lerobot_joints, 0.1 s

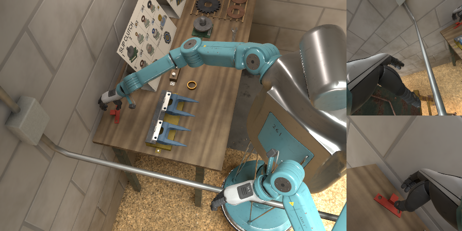R joints 28 60 -32 58 39 -35 41, 491 -643 920, 10 -8 -99, 80 -59 12, 40, tips 15 19 124, 21 75 125, 4 72 125. L joints 82 25 -50 122 64 -108 55, 406 61 1263, 0 0 -100, -90 43 0, 96, tips 15 12 123, 21 -106 124, 4 -107 125. Torso joints 430. Base. Camera 662 192 2256, -25 -41 -88, -81 58 -5
{"right_j1.pos": 27.9, "right_j2.pos": 59.6, "right_j3.pos": -32.2, "right_j4.pos": 58.4, "right_j5.pos": 39.2, "right_j6.pos": -35.0, "right_j7.pos": 41.2, "right_grip.pos": 42, "right_thumb_x.pos": 14.8, "right_thumb_y.pos": 18.6, "right_thumb_z.pos": 124.3, "right_index_x.pos": 21.1, "right_index_y.pos": 75.1, "right_index_z.pos": 125.2, "right_middle_x.pos": 4.4, "right_middle_y.pos": 72.2, "right_middle_z.pos": 125.1, "left_j1.pos": 81.8, "left_j2.pos": 24.5, "left_j3.pos": -50.3, "left_j4.pos": 121.9, "left_j5.pos": 63.8, "left_j6.pos": -107.5, "left_j7.pos": 54.6, "left_grip.pos": 100, "left_thumb_x.pos": 15.2, "left_thumb_y.pos": 12.3, "left_thumb_z.pos": 123.0, "left_index_x.pos": 21.1, "left_index_y.pos": -105.9, "left_index_z.pos": 124.2, "left_middle_x.pos": 4.5, "left_middle_y.pos": -106.7, "left_middle_z.pos": 124.9, "t1.pos": 430.0, "forward.pos": 0.0, "left.pos": 0.0, "turn_left.pos": 0.0}

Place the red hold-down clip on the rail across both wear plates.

{"right_j1.pos": 30.0, "right_j2.pos": 57.3, "right_j3.pos": -33.2, "right_j4.pos": 53.7, "right_j5.pos": 40.7, "right_j6.pos": -32.8, "right_j7.pos": 37.4, "right_grip.pos": 48, "right_thumb_x.pos": 14.9, "right_thumb_y.pos": 18.5, "right_thumb_z.pos": 124.3, "right_index_x.pos": 21.1, "right_index_y.pos": 75.2, "right_index_z.pos": 125.1, "right_middle_x.pos": 4.4, "right_middle_y.pos": 83.9, "right_middle_z.pos": 125.0, "left_j1.pos": 81.9, "left_j2.pos": 24.1, "left_j3.pos": -50.6, "left_j4.pos": 121.1, "left_j5.pos": 63.5, "left_j6.pos": -107.3, "left_j7.pos": 54.3, "left_grip.pos": 100, "left_thumb_x.pos": 15.2, "left_thumb_y.pos": 12.0, "left_thumb_z.pos": 123.1, "left_index_x.pos": 21.0, "left_index_y.pos": -106.4, "left_index_z.pos": 124.2, "left_middle_x.pos": 4.3, "left_middle_y.pos": -107.1, "left_middle_z.pos": 125.2, "t1.pos": 430.0, "forward.pos": 0.0, "left.pos": -0.3, "turn_left.pos": 0.0}
